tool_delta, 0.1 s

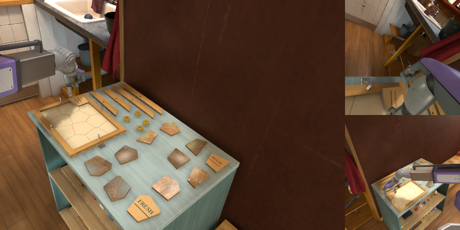R -385 638 1020, 1 100 -1, -9 1 100, 72, tips 15 4 122, 24 91 123, 6 91 123, -9 31 78, -18 32 70. Base. Camera 719, 6 58 81, 100 -10 0

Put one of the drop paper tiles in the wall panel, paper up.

R502490502508499461499t500500500i500500500m500500500r500500499l500500500
